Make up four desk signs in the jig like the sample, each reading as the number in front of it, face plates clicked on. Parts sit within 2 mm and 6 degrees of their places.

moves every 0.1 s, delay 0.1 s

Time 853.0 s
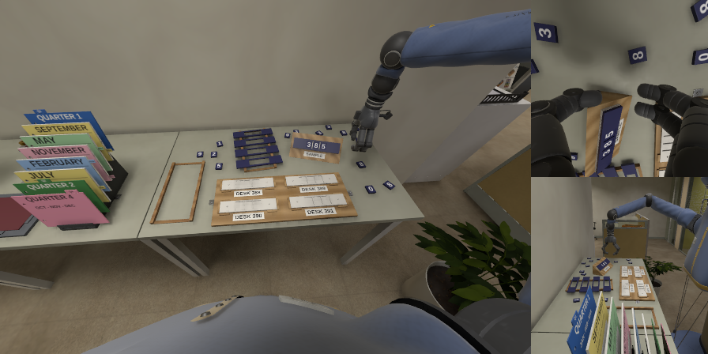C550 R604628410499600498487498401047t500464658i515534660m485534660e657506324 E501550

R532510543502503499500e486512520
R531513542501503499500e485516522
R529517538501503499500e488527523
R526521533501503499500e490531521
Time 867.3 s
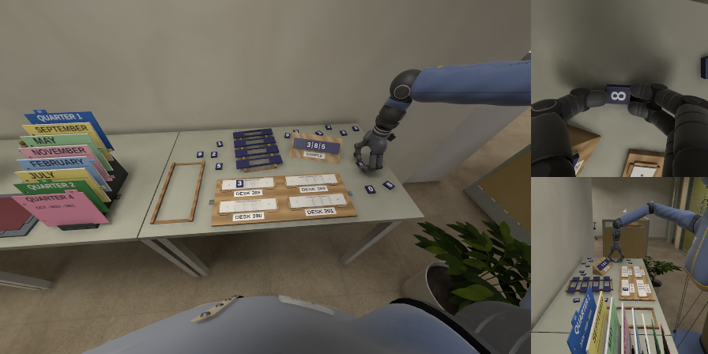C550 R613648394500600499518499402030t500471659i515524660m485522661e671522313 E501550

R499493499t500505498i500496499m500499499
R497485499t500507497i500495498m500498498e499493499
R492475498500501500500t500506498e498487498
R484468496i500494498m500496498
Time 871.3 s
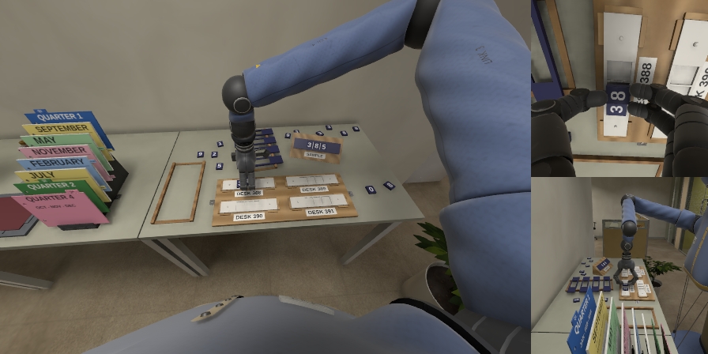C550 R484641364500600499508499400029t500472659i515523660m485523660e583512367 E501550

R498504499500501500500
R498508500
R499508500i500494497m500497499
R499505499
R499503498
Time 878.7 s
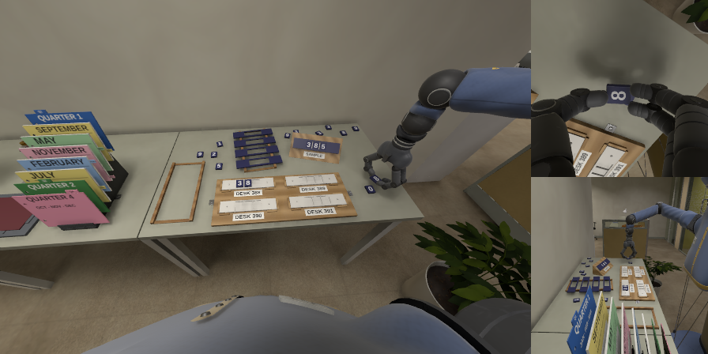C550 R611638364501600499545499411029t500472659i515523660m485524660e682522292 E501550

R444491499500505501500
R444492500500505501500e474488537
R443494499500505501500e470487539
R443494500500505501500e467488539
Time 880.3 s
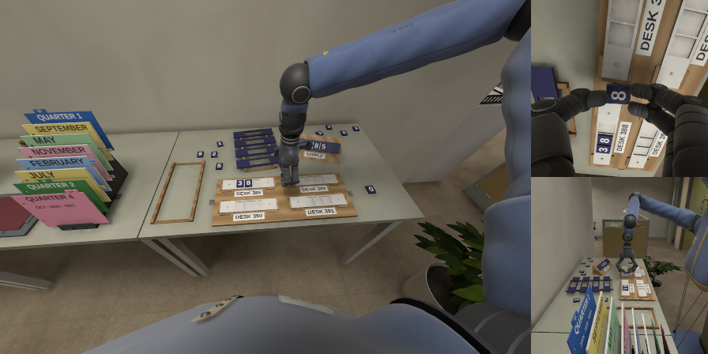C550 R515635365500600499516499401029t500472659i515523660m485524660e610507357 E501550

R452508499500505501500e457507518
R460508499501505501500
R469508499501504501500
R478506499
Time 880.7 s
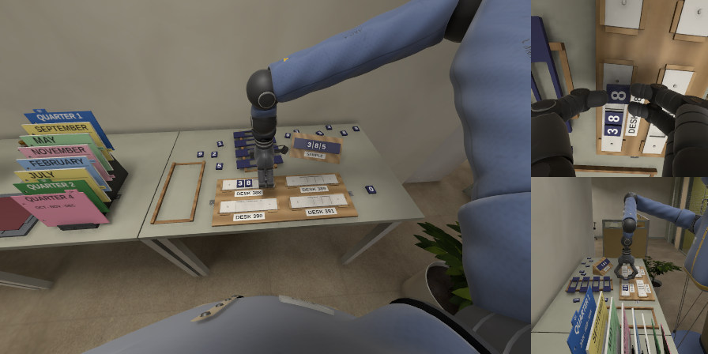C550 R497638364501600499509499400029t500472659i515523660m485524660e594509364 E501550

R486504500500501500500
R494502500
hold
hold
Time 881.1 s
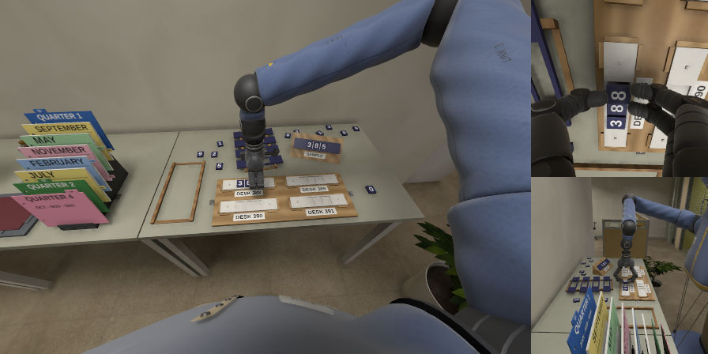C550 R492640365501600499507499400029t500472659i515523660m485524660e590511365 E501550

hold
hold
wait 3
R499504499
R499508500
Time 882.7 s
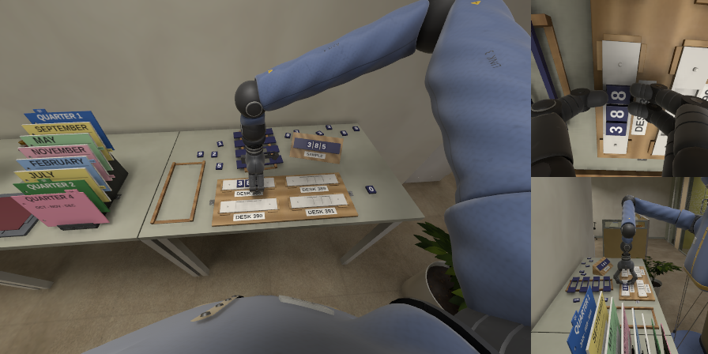C550 R492644365500600499507499400029t500472659i515523660m485524660e590514366 E501550

R499497499t500498500i500502500m500502500
R499495499t500497500i500503500m500503500
R499491499t500495500i500506500m500506500
R500485500500498500500t500493500i500510500m500509500
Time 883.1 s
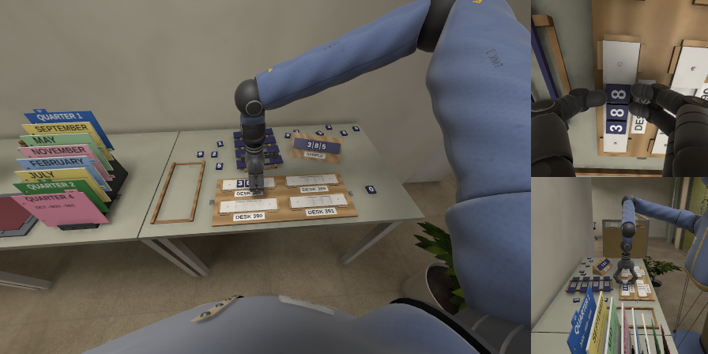C550 R492643365500600499507499400033t500470659i515525661m485526661e590513366 E501550

R503476503500497500500t500495499
R508468508500496500500i500505499e514479490
R517464517500496500500e521475486
R525465526501496500500
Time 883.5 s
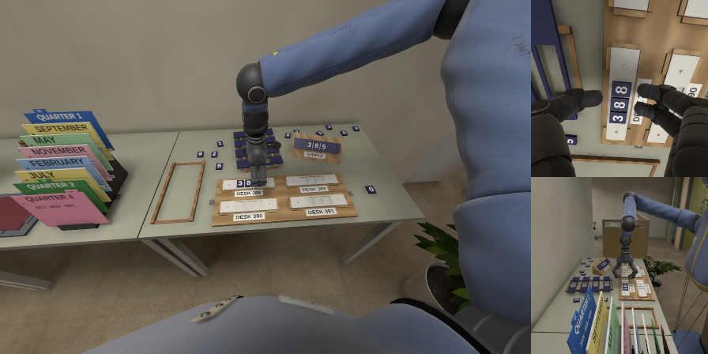C550 R494633367500600499512499401046t500465658i515534660m485533661e593507363 E501550

R531471532500496500500
R534476537500495500500
R536481539500495499500
R536485538500496499500e522493488
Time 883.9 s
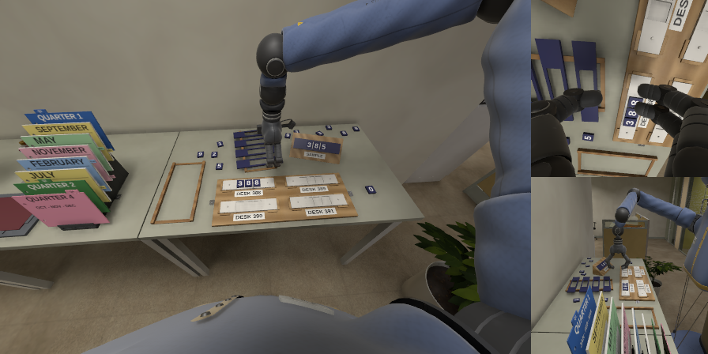C550 R510621384500600499519499402047t500464658i515534660m485534661e608499355 E501550

R537488539501496499500e520494488
R537490540501496500500e519497490
R538494539501496499500
R538496540501496499500
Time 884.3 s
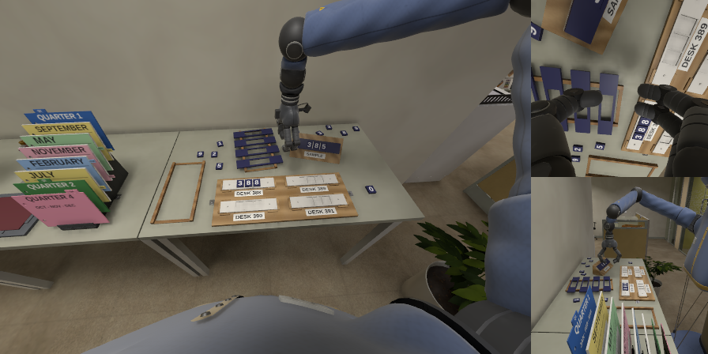C550 R525617400500600499525499403047t500464658i515534660m485534661e616497351 E501550

R537498540501496499500
R537499540501496500500
R538501540501496500500e506504498
R539504540501496499500
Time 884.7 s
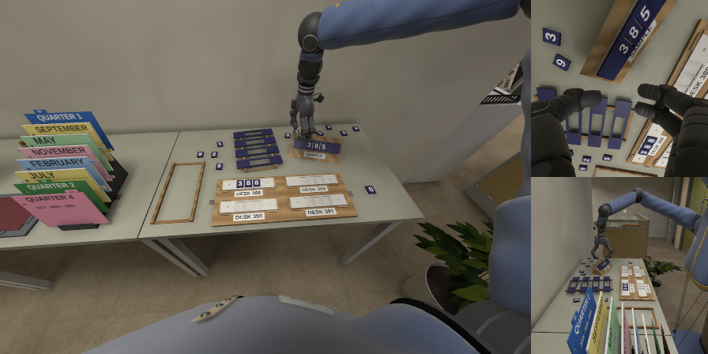C550 R542617417499600498531499405047t500464658i515534660m485534661e620498349 E501550

R537506539501495499500
R537508539501495499500
R536511539502496499500
R535515537501496499500
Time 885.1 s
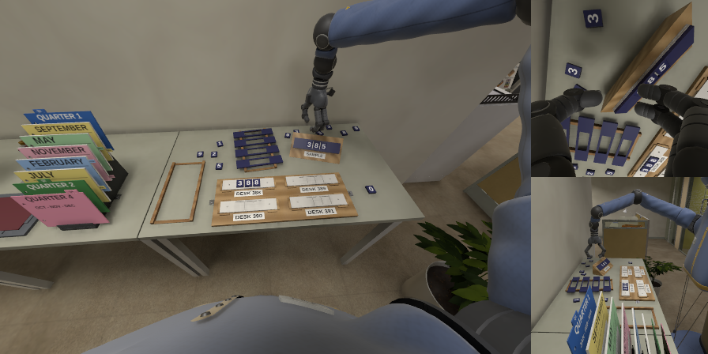C550 R557621434500600499537499407047t500464658i515534660m485534661e620501350 E501550

R535519537501496499500
R533523535501496499500e490519512
R529528530501496499500e491523512
R523531525502496500500e496533513
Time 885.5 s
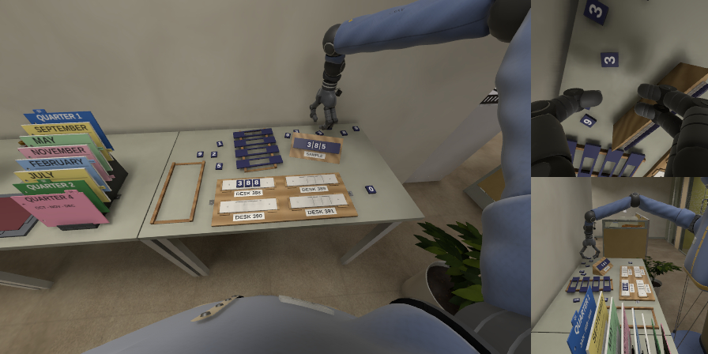C550 R572631449500600498543498410047t500464658i515534660m485534661e616509355 E501550

R515531517502496500500e498535512
R509528510501497499500e497529509
R502520503
R500513500501499499500
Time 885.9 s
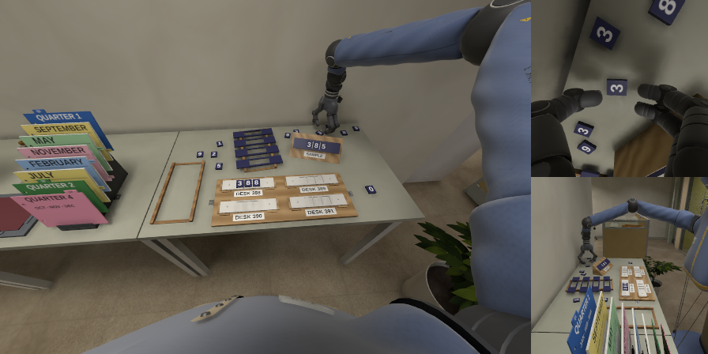C550 R577643454500600499547499411047t500464658i515534660m485534661e615519358 E501550

R499505499
hold
hold
hold
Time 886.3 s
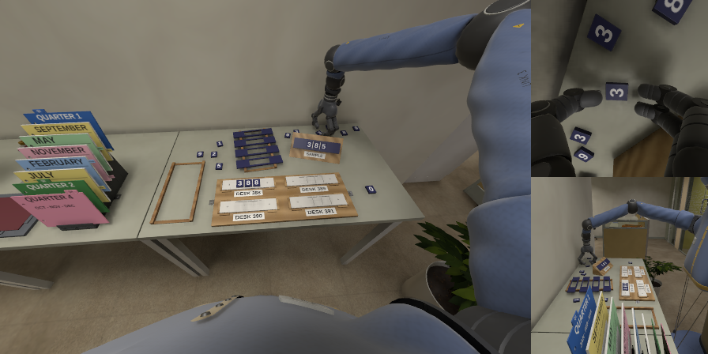C550 R577644454501600499547499412047t500464658i515534660m485534661e615520358 E501550

R498506500t500504500i500495500m500496499
R497512501
R497510500m500495499
Rt500506500i500495500m500495500
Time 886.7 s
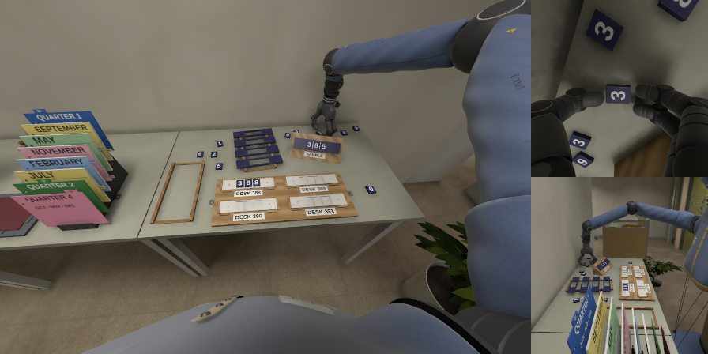C550 R576648455501600499547499412039t500468658i515530660m485530660e614522359 E501550

Rm500495500
Ri500495500m500495500
Rt500502500i500495500m500495500
Rt500502500i500496500m500495500
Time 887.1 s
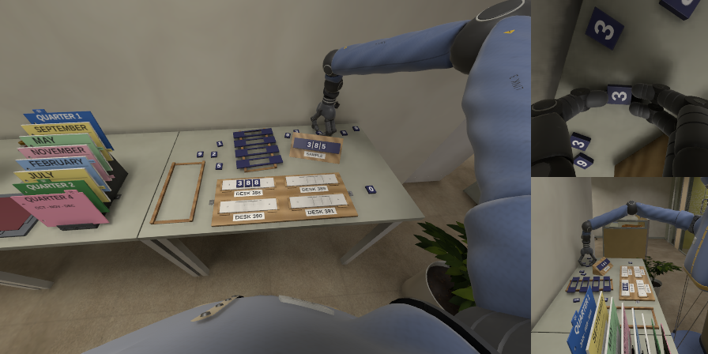C550 R576648455501600500547499412029t500472659i515525660m485525660e615522359 E501550

Rt500499499i500501500m500500501
R499498499t500501498i500500499m500499499
R500493499500501500500t500503498i500498499m500498499
R499485499500502500500t500502499i500498499m500499499
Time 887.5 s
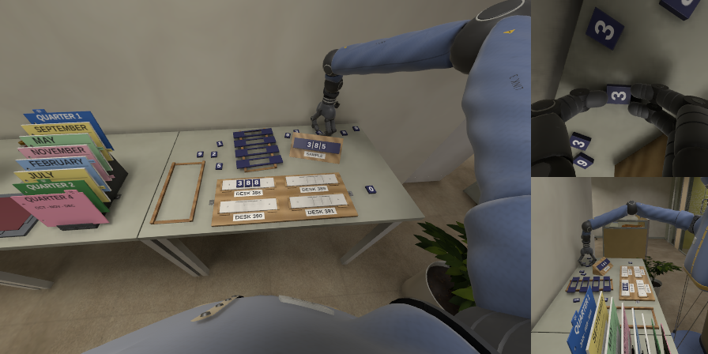C550 R576647455501600499547499412029t500472658i515524659m485524660e615522359 E501550

R497473495500504500500t500503500i500497500m500497499
R494464489500505500500t500504499i500496499m500496499
R491460477500505500500t500505499
R486461466500505500500t500506498i500495499m500495499
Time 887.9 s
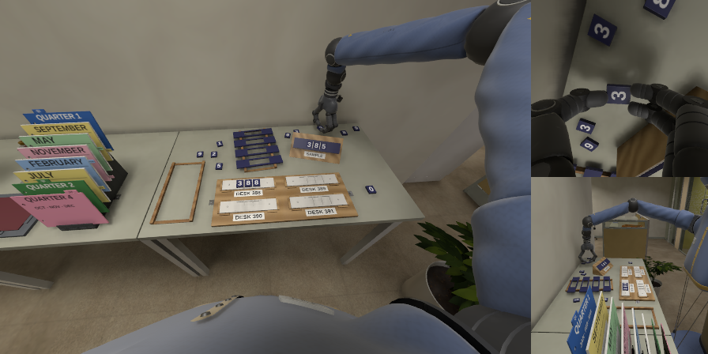C550 R574635450500600500541500409029t500472659i515524660m485524660e619515355 E501550

R483466457500506500500e521479482
R480473452499506500500i500495498m500495498e520483483
R478479448499506500500e520488484
R478484447499506500500e520493485
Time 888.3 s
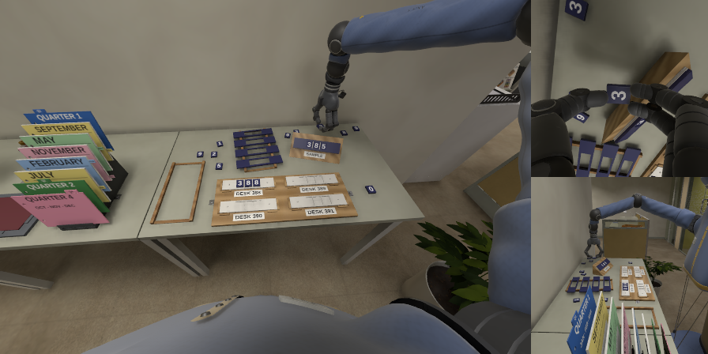C550 R567623431501600501533500406029t500472659i515524660m485523661e629506347 E501550

R478489446499505501500e518495486
R477493445498505501500
R477496445498506501500
R477500445498506500500
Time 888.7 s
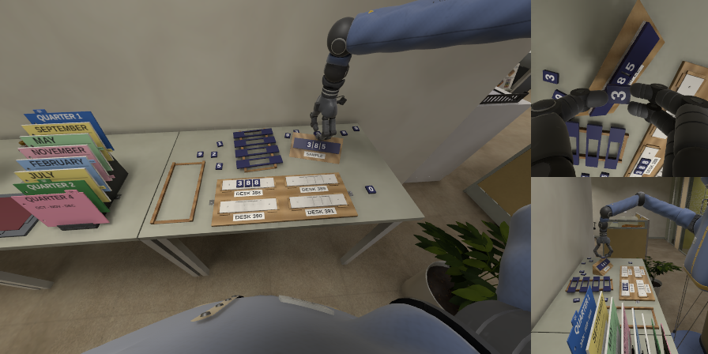C550 R559620412500600501527501404029t500472659i515524660m485523661e635504342 E501550

R477504445499506500500e510503494
R477508446499505500500e508504496
R477512445498505500500e504507500
R478516448498506500500e503511503
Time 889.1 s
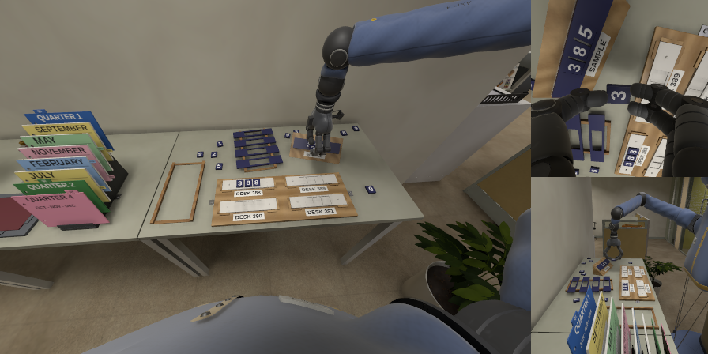C550 R549623387501600501518500402029t500472659i515524660m485523661e640505339 E501550

R480522453499506501500e501514505
R483527459499505501500e499517507
R487528470499505501500
R492527480499504500500
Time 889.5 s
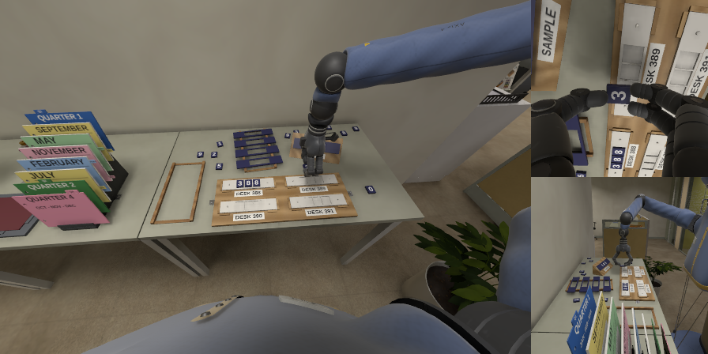C550 R542634371500600500510500400029t500472659i515524660m485523661e639510342 E501550

R496521490
R497514495499501500500
R498506499
R499501499
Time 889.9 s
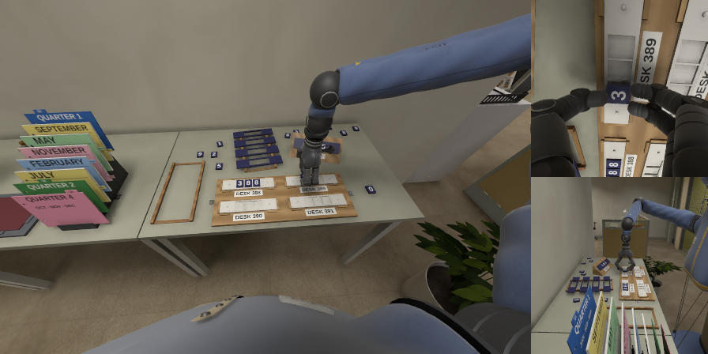C550 R541641368500600499507499400029t500472659i515524660m485523661e638515344 E501550

hold
hold
R499502499
R499505499
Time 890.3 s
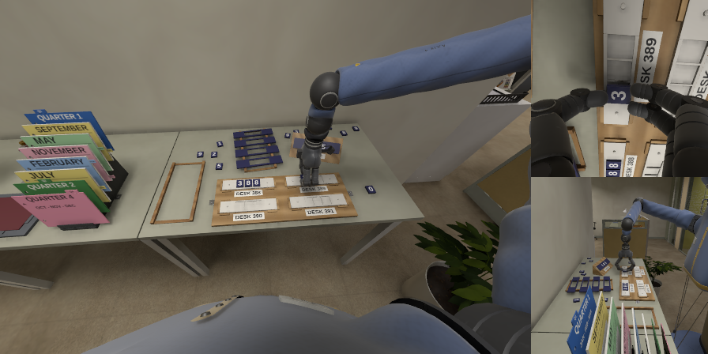C550 R542641368500600499507499400029t500472659i515524660m485523661e638515344 E501550

R499506499
R499504500
R499502500
R499501499
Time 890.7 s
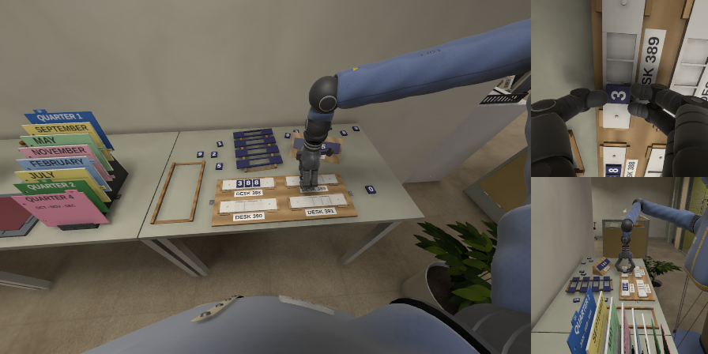C550 R541644368500600499507499400029t500472659i515524660m485523661e638517345 E501550

R499500499
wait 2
R499498499t500503498i500498499m500498499
R499497499t500501500i500499500m500499500
R499496499t500498500i500502500m500502500
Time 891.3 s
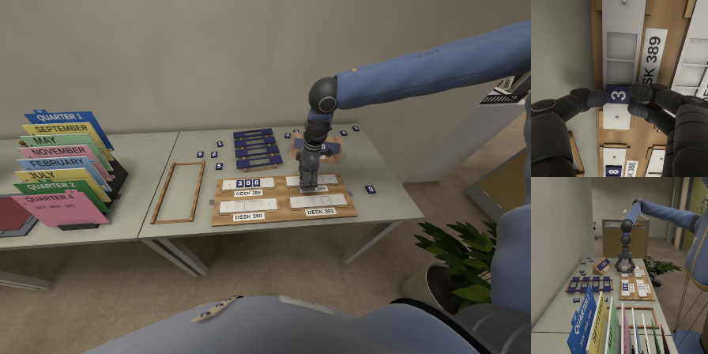C550 R541644368500600499507499400029t500472659i515524660m485523661e638517345 E501550

R499495499t500497500i500503500m500503500
R499490499t500495500i500506500m500507500e504493496
R500484500t500493500i500509500m500510500
R504475506
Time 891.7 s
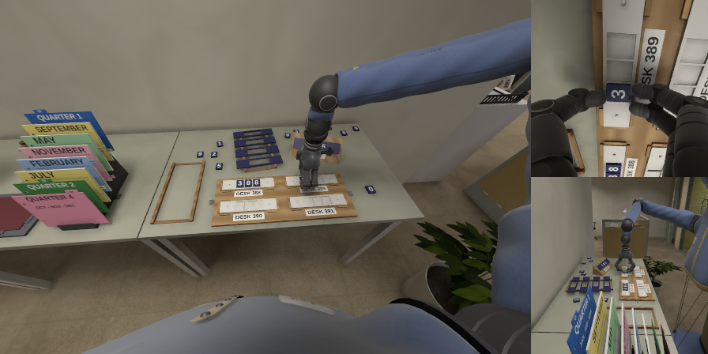C550 R541641368500600499507499400037t500468659i515528660m485528661e638514344 E501550

R510469513500500500500
R519467524
R527471533e515487483
R532476541t500501500e513490485
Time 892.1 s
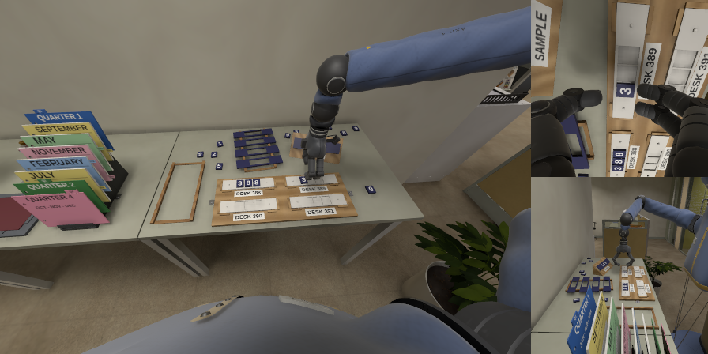C550 R548629376500600499507499400048t500464659i515534660m485535661e643508338 E501550

R533482543e511495489
R534486544e509499492
R535489544501500499500e505500496
R536493545e503501498
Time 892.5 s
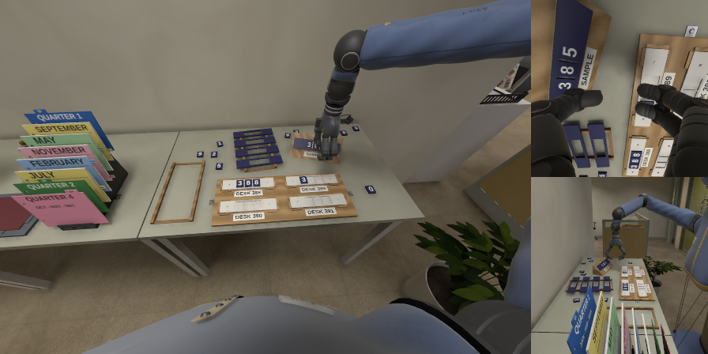C550 R560623392499600499507499400047t500465659i515534660m485535661e646506334 E501550

R536495546e500502501
R535498545e497504504
R535500545e495505507
R535502545e492507510
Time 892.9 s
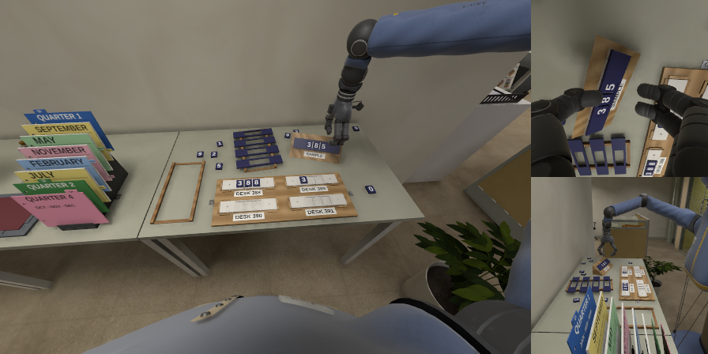C550 R577621413499600498507498400047t500465659i515534660m485535661e645507335 E501550

R535504545e490508512
R535508544e487510514
R534510544e485512516
R533515543e482515519
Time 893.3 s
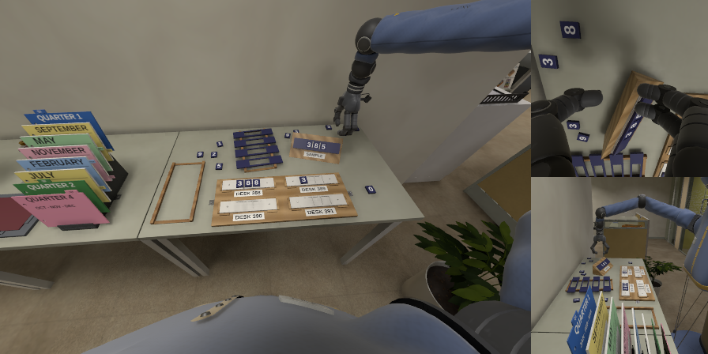C550 R592624432499600498507498400047t500465659i515534660m485535661e640510340 E501550

R532518542
R530524539
R526528533
R518530524
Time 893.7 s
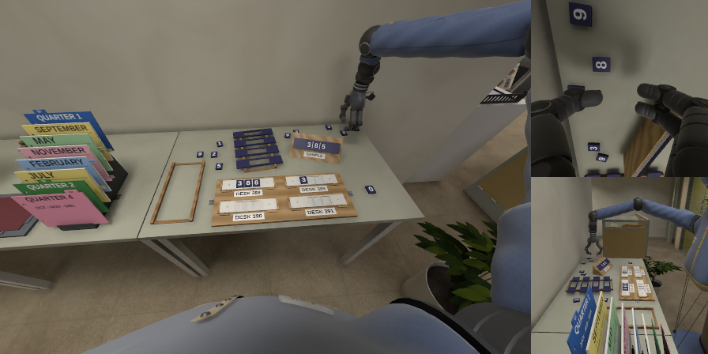C550 R605632449499600498507498400047t500465659i515534660m485535661e632518349 E501550

R510528515
R504522506
R501514501
R499505499
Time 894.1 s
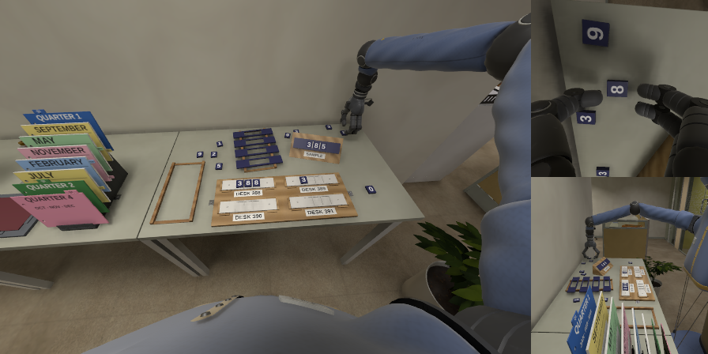C550 R610643455499600498507498400047t500465659i515534660m485535661e629524352 E501550

hold
hold
R499499499
R499500499t500503500i500495500m500496500
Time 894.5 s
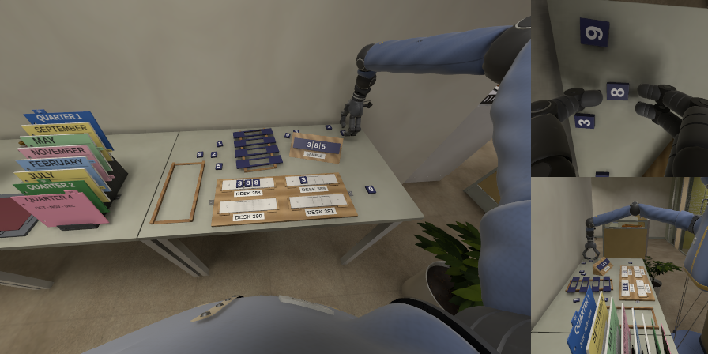C550 R610644455500600499507499400047t500465659i515534660m485535661e629525352 E501550

R498506500t500504500
R497511500500499500500i500495500
R498509500t500506500i500495500m500494500
Ri500495500
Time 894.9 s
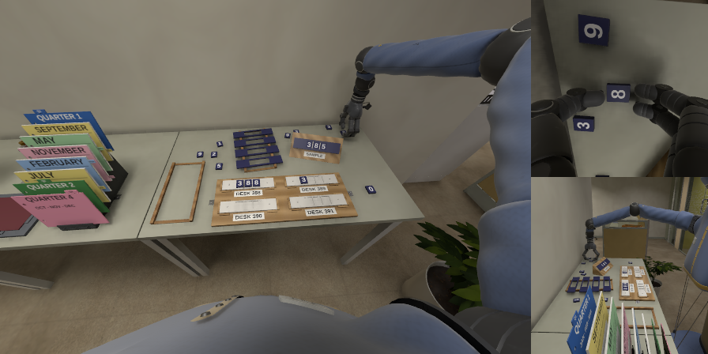C550 R610648455500600499508499400039t500469659i515529660m485531661e629527353 E501550

R499498499i500495500m500494500
Rt500503500i500495500m500494500
Rt500498499i500500499m500498499
Rt500500499i500499499
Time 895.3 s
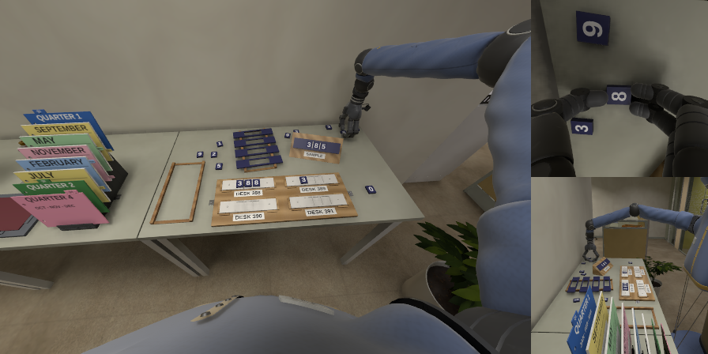C550 R610648456500600499508499400030t500472660i515524661m485525661e629527353 E501550

Rt500502498i500498499m500499499
R499497499t500502499m500499499
R499492499t500503499i500497499m500497499
R499485498i500496499
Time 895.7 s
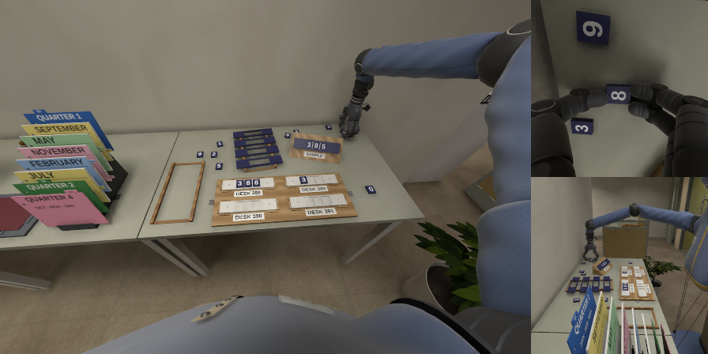C550 R610648455500600499508499400029t500472658i515524660m485524660e629526352 E501550

R496475494t500504499m500496499
R492468488t500505498i500496499
R485465478i500495499m500496499e510478488
R477466468t500506498
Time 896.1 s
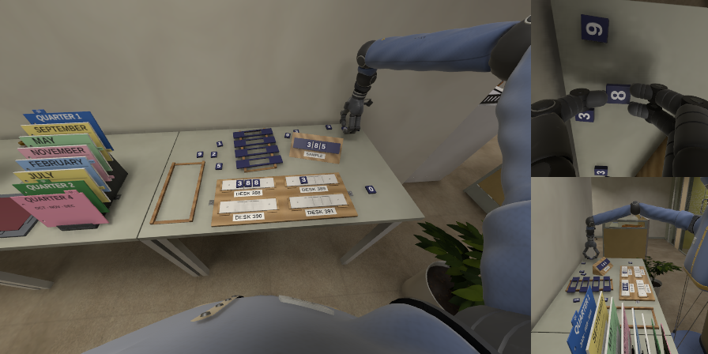C550 R608638452500600500508500400029t500472659i515523660m485524660e633519348 E501550

R472470460
R470477456
R469483455
R468487454e515492485
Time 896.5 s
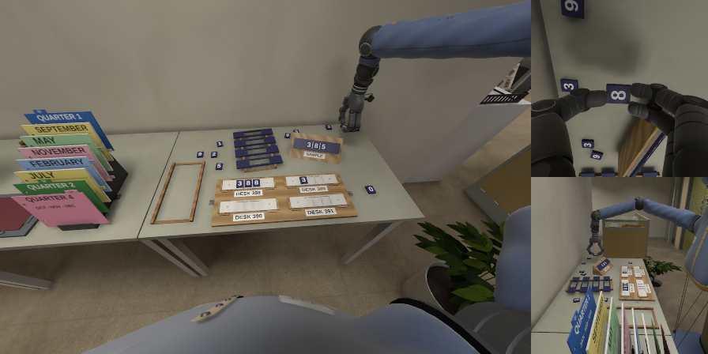C550 R596627437500600500508500400029t500472659i515523661m485524660e642511340 E501550

R467489453e513493486
R466492452e512496488
R467495453499501500500e510499491
R467497453e508500493
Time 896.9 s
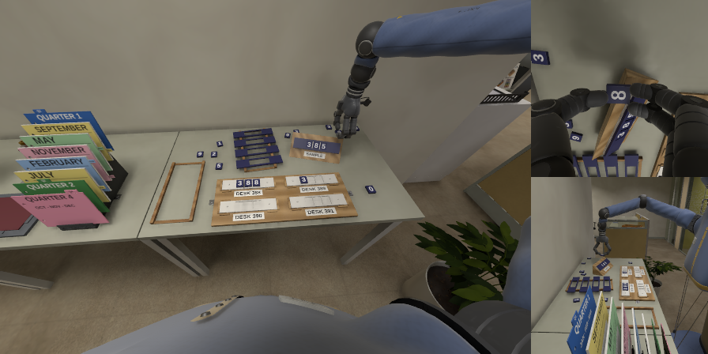C550 R583623417501600501508501400029t500472659i515523661m485524660e648508333 E501550

R467499453e507501494
R466501453e505501496
R466504453e503503499
R466507452e502505501
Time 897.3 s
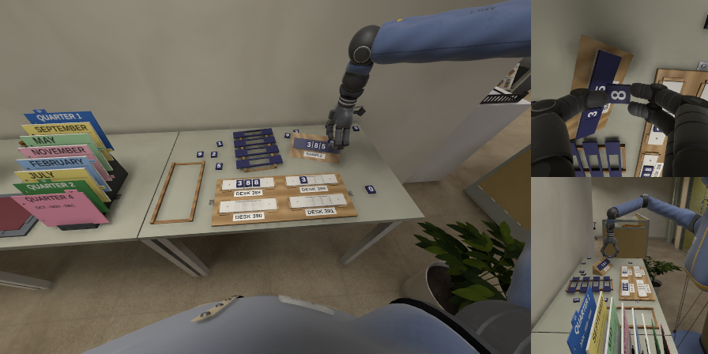C550 R572623401501600501507501400029t500472659i515523661m485524660e649507332 E501550

R467510453e499507504
R468513455e497507506
R470518458e495510509
R473521462e495511510
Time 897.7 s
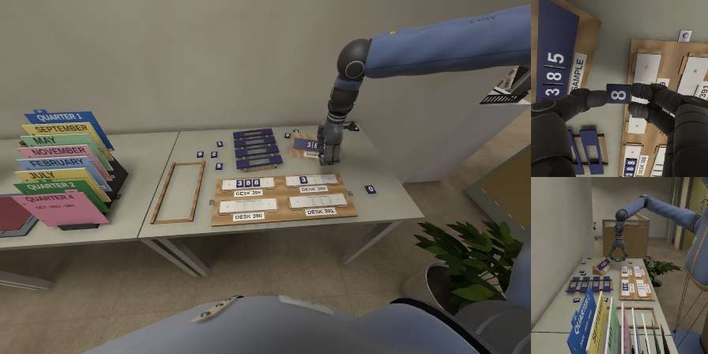C550 R557629380501600501507501400029t500472659i515523661m485524660e648509334 E501550

R480522472499500501500
R487522481
R493518489
R496512495
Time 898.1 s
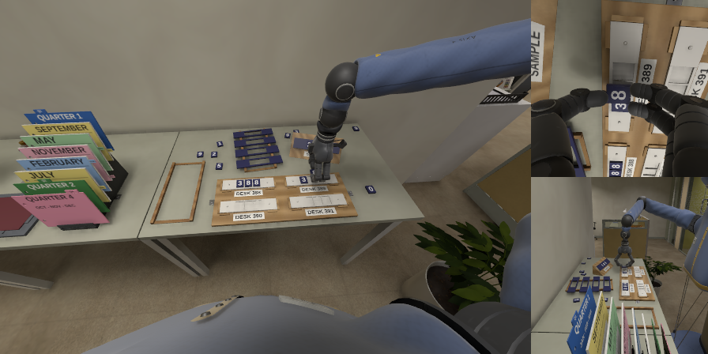C550 R550638369500600500507500400029t500472659i515523661m485524660e645514338 E501550

R498506498
hold
hold
hold
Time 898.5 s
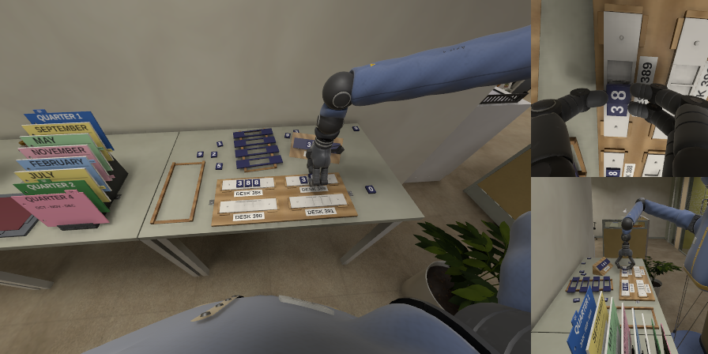C550 R550641369500600500507500400029t500472659i515523661m485524660e645515339 E501550

R498502500500501500500i500494497
R498506500500502500500
R499507499
R499505499
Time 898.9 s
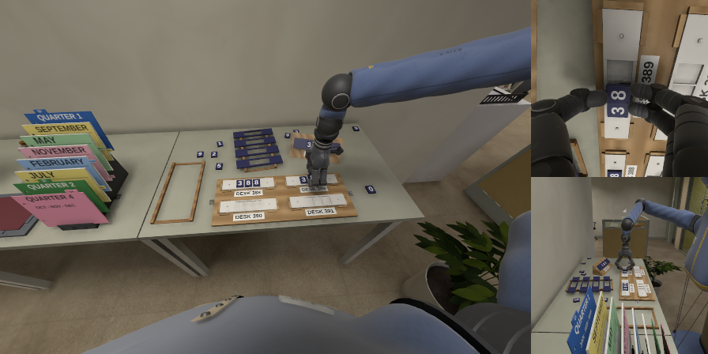C550 R550643369500600499506499400029t500472659i515523660m485523660e645517339 E501550

R499502499
hold
R499500499
hold
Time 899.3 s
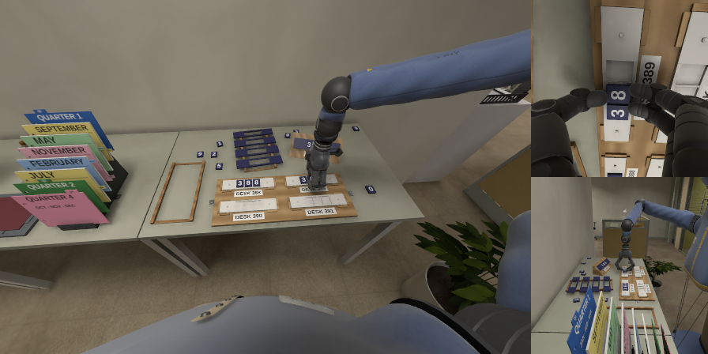C550 R550644369500600500506500400029t500472659i515523660m485523660e645518340 E501550

hold
R499499500t500505498i500496499m500497500
R499498500t500502499i500499499m500499500
R499497499t500499500i500501500m500501500
R500495499t500497500i500502500m500502500
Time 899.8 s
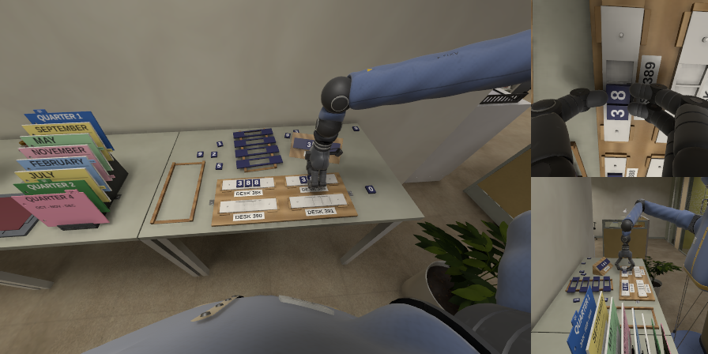C550 R550644369500600499506499400029t500472660i515523660m485523660e645518340 E501550

R500490499500501500500t500496500i500504500m500504500
R499485500500503500500t500492500i500510500m500510500e501491496
R498476502500504500500t500494499i500509500e499485495
R497468506500505500500t500497499
